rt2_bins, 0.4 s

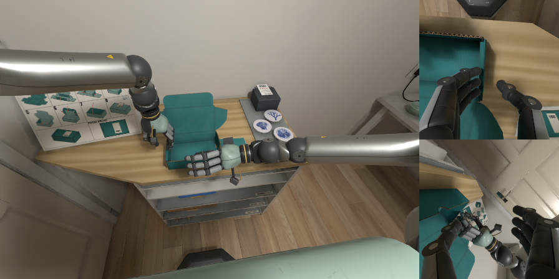R 434 -7 145, 13 97 -22, -74 24 63, 95, tips 0 -62 146, 23 51 146, 0 50 146, -23 50 147. L 571 118 89, 0 -1 -100, 2 100 -1, 29, tips 0 23 145, 23 -24 148, 0 -23 148, -23 -24 148. Base. Head -8 50. Camera 133 -12 607, 63 -9 -77, -14 -99 0

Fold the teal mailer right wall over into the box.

0 142 75 128 99 169 105 126 128 136 128 128 117 128 128 117 128 128 117 128 119 116 123 116 123 128 203 128 128 128 128 130 127 128 130 127 128 129 128 128 128 128 128 128
